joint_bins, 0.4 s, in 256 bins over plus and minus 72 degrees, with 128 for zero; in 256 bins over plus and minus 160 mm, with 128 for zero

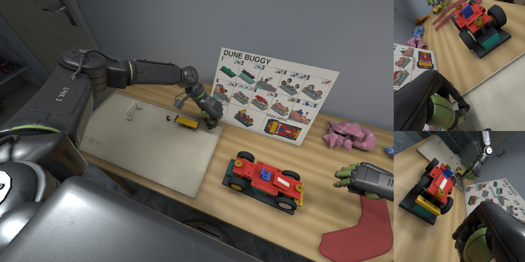R joints 17 77 -35 101 126 -49 -89, 405 -308 107, 23 21 -95, 19 95 26, 0, tips 21 44 80, 17 48 125, 6 43 75, -10 40 66, -22 39 60. L joints 81 37 -107 75 128 -48 -74, 505 137 63, -1 0 -100, 1 100 0, 0, tips 15 -36 124, 16 -59 125, 6 -44 67, -10 -40 59, -21 -40 54. Torso joints 446. Base. Head 22 55. Camera 90 26 625, 53 22 -82, 38 -93 0

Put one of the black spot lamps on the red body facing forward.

128 128 128 128 128 128 128 0 128 128 128 128 128 128 128 128 128 128 128 128 128 128 128 128 128 128 129 128 128 129 0 128 128 128 128 128 128 128 128 126 127 127 127 128 127 126 128 128 128 128 128 128
